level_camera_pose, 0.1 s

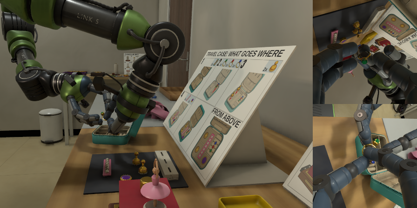R -103 153 554, -49 56 67, 10 -72 68, 7, tips 0 -3 142, 12 7 146, -12 35 147. L -132 143 579, 71 45 -54, 69 -60 41, 19, tips 0 19 146, 12 -17 147, -12 -17 146. Base. Camera 1040, 1 20 98, 100 -3 0
R474538389451556567510428568007t500500500i500500500m500500500 L467536395571545446569440541019t500500500i500500500m500500500 B500500500

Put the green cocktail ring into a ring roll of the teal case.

R474538389451556567510428568004t500500499i500497499
